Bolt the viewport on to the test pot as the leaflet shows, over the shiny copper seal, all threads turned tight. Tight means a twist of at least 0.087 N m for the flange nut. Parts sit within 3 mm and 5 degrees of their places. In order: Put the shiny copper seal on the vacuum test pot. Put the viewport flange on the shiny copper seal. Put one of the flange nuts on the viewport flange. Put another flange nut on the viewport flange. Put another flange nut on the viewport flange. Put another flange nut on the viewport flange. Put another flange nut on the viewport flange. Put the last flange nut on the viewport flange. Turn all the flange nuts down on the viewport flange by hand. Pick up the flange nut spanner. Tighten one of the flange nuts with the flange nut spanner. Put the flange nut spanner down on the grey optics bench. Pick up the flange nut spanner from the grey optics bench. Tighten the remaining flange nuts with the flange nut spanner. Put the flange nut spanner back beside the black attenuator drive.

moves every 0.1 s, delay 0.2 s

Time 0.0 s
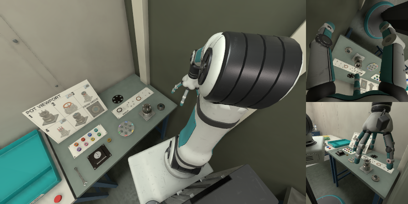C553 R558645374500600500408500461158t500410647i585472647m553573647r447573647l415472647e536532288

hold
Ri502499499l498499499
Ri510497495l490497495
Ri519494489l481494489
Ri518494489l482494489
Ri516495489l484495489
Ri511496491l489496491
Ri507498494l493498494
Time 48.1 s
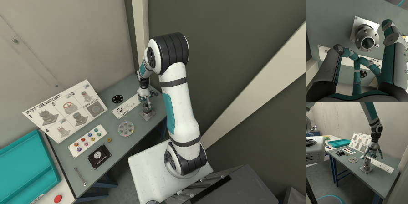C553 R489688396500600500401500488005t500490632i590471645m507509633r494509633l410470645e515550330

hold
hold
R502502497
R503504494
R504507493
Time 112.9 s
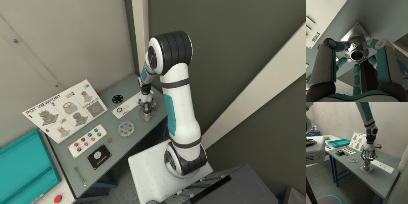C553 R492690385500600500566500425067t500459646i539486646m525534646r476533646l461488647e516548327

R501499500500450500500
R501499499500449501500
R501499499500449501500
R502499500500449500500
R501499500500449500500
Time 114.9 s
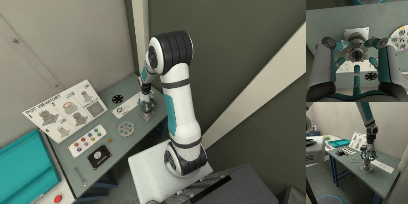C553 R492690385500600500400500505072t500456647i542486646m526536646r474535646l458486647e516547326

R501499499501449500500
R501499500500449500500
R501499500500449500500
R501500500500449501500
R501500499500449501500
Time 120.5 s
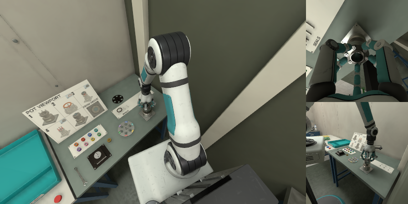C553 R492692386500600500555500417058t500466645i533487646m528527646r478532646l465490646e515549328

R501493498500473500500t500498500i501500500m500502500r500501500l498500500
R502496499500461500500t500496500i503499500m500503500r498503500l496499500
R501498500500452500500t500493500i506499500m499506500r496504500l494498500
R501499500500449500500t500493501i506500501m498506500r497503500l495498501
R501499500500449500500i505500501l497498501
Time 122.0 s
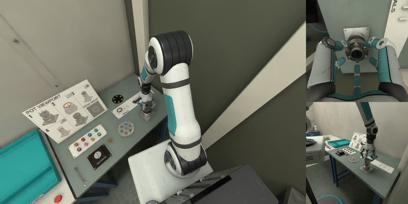C553 R492690386500600500513500599071t500457646i541486647m526536646r475536646l459487646e516547326

R501499499500449500500
R501500500500449500500
R501500500500449500500
R501499499500449500500
R501499499500448500500
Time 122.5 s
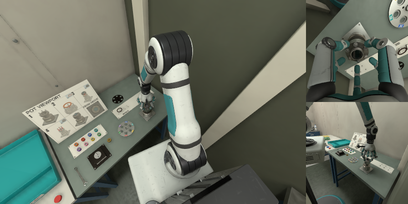C553 R492690386500600500426500567071t500457646i541486647m526536646r475536646l459487646e516547326

R501499499500448500500
R501499500500449500500
R501499500500449500500
R502499499500449500500
R502499499500449500500
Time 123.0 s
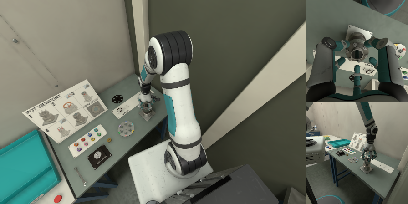C553 R492690386500600500403500476071t500457646i541486647m526536646r475536646l459487646e516547326

R501499499500449500500
R501500500500449500500
R501500500500449500500
R501500499500453500500
R501502499500458500500
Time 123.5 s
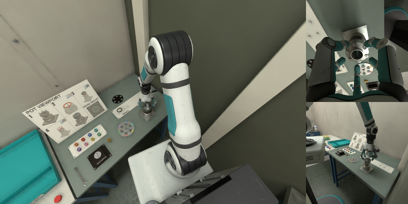C553 R492690386500600500465501406071t500457646i541486647m526536646r475536646l459487646e516547326

R501505499500473500500
R501507500500490500500
R501506499
hold
hold
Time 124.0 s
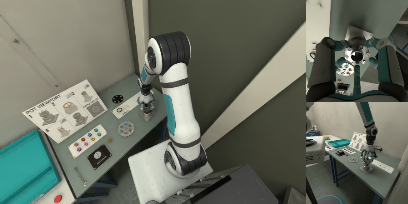C553 R492692386501600500516500401071t500457646i541486647m526536646r475536646l459487646e515548328

hold
Rt500502500i497501500m499498500r501498500l502500500
R501500500500503501500t500504500i495502500m498496500r502496500l504501500
R501500500500521501500t500504500
R502500500499541500500t500504500i500501500m497497500r502496500l504501500
R501500499499550500500t500501499i497502499m498499499r501498499l503500499
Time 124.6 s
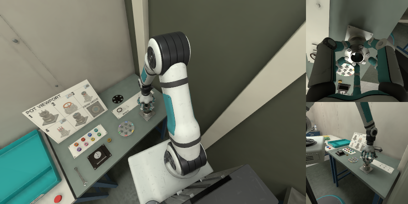C553 R492693385500600500502500400066t500460646i539487647m525533646r476534646l460488647e515549328

R501500499500552500500t500504499i492503498m495495498r504493498l507502498
R501500499500552500500m494494498r505493498l507502498
R501500499500552500500i492504497
R501501499500552500500i492506497m496497499r501495499l504499499
R501502499500552499500t500505498i495504498m498500500r498497500l506495499
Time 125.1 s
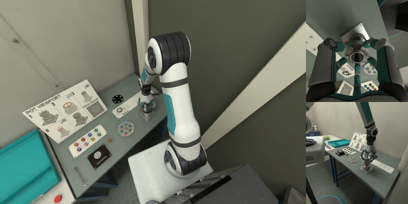C553 R492693386499600500425499433061t500460647i537486647m523530645r479531645l464490645e515549328

R502502500500552499500t500503499m498498500r498494500l508497499
R502502501500552500500i497503500
R501502500500552501500r502495498
R500503499500553500500t500503499i497510499m494495498r499498500l501499500
R500503499500553500500m498498499r498499500l503496499
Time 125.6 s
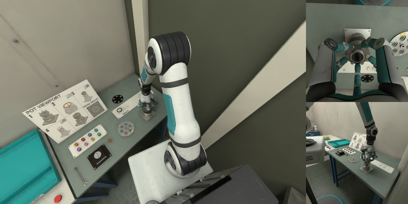C553 R492692386500600500403500523060t500462646i535481646m524530646r480531645l466490645e515549328

R501503499499553500500i495504498m499500500r496497500l508494498
R502502499500553500500i496503499m496500499r501493498l507500498
R502502500500552499500t500499500r503493498
R500502501500552500500t500501500i499508500r502497500l501502500
R500502502500553500500t500504499i498513499m497496499r499497500l502497500
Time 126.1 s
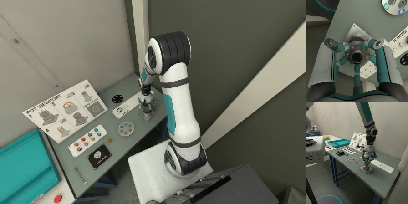C553 R492692385500600500465500594062t500463645i533481645m529530646r479531645l466489645e515549328

R501503500500551500500i496507499m497499500r497498501l507492500
R501503498500533500500t500502500i496504499r500495499l509497499
R501499499500498500500m493501500r503492498l506503499
Rt500499500m494498499r504495498l505501499
hold
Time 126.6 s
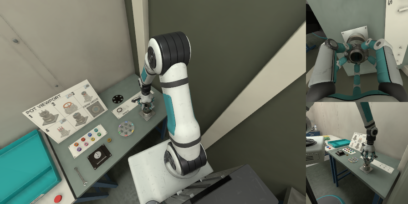C553 R492692386500600500538500592059t500465645i533486645m525529646r477531646l465489646e515549328

hold
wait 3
R501502499501516500500
R501504498501534500500
R501504498500545500500r504497499
R501504500500550500500i498508499r501497499l503499499
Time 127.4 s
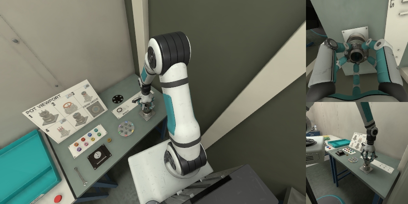C553 R492692386500600500545500589059t500464645i533483645m525530646r478530645l464491645e515549328

R502504501500552500500t500504500i498511499m497497499r498495500l502499500
R502504499500553501500t500505499i495508498m500501500r498495500l505493500
R501503498500554501500t500502500i497504500m498500500r499496500l508494499
R500503498500554500500
R501503499500553499500r503494498
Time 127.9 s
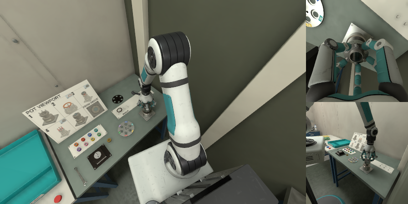C553 R492693386499600501598501518059t500465645i533486645m525528645r479534646l461490646e515549328

R502504499500553499500r500496500l501499500
R502504499500553500500t500505498i495509498m500498500r497495500l503496500
R501504500500550501500i496503498m501500500r496496500l508492499
R501504500500532501500t500501499i497504499m497499499r500493498l509498498
Rt500499501
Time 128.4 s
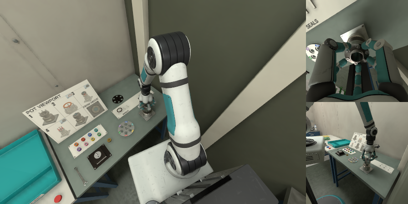C553 R492692386500600501576500436059t500464645i533486645m523528645r480534646l460492646e515549328

Rl504500500
hold
R501503497
R501499497t500498500i501503500m494502500r501497500l502499500
R501495498500499499500t500494501i506501501m497505501r499501501l497498501
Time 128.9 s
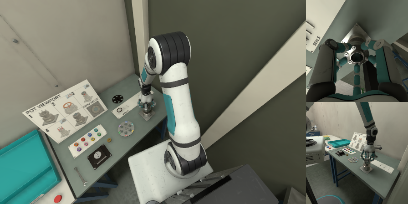C553 R492692386499600501556501417059t500465645i532486645m528527645r477532645l464490645e515549328

R501493498500488500500t500492501i509500501m498508501r497504501l494497501
R501493498500475500500i509500501m500506501r497505501
R501496499500462500500m500505501l496498501
R501498500500453500500m500502501
R501499500500450500500m500501500
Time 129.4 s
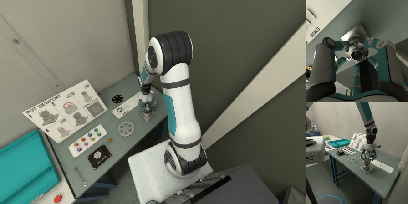C553 R492690386500600501582500442071t500457646i541486646m526535647r474535646l459487646e516547326

R501499499500449500500i500500501
R501499499500449500500
R501499499500449500500
R501499500500449500500
R501500500500449500500
